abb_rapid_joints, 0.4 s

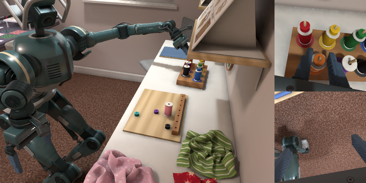R joints -1 92 18 116 -80 104 -153, 336 -423 59, 0 0 -100, 0 -100 0, 110. L joints 93 65 -79 70 -92 59 -2, 635 487 105, 70 -7 -71, -10 -100 0, 27. Torso joints 217. Base. Camera 793 -769 571, -31 81 -50, 93 37 3
T_ROB_R: MoveAbsJ [-0.8,92.1,18.0,115.8,-80.5,104.5,-152.5], vmax, fine, tool0;
T_ROB_R: g_MoveTo 110.0;
T_ROB_L: MoveAbsJ [92.8,65.5,-78.6,69.8,-92.3,58.6,-1.9], vmax, fine, tool0;
T_ROB_L: g_MoveTo 27.3;
Set_torso [217.2];
Set_base [0.0,0.0,0.0];

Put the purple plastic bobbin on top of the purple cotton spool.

T_ROB_R: MoveAbsJ [-0.7,91.9,18.1,115.8,-80.6,104.7,-152.5], vmax, fine, tool0;
T_ROB_L: MoveAbsJ [93.6,66.2,-78.3,70.8,-92.4,59.6,-1.6], vmax, fine, tool0;
T_ROB_L: g_MoveTo 31.4;
Set_base [-0.1,0.0,0.0];
